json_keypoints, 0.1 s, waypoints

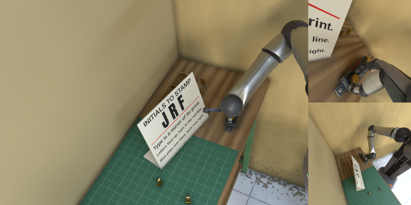R 296 -356 51, 0 0 -100, -19 -98 0, 29, tips 12 18 104, 20 60 105, 5 60 105, -8 34 55. Base. Camera 325 428 1023, 22 -64 -74, -98 -18 -13
{"arm": {"points": [296.7, -356.3, 171.1, 301.2, -331.9, 51.1, 291.7, -380.2, 51.0], "thumb": [12.3, 18.2, 104.3], "index": [19.7, 60.0, 105.3], "middle": [4.9, 60.1, 105.1], "ring": [-8.1, 33.5, 55.1]}, "base": [0.0, 0.0, 0.000]}

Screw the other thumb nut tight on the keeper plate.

{"arm": {"points": [294.7, -357.1, 171.4, 280.8, -336.1, 51.5, 307.7, -377.5, 51.3], "thumb": [12.3, 18.2, 104.0], "index": [19.7, 60.1, 105.3], "ring": [-8.1, 33.5, 55.2]}, "base": [0.1, 0.3, 0.000]}
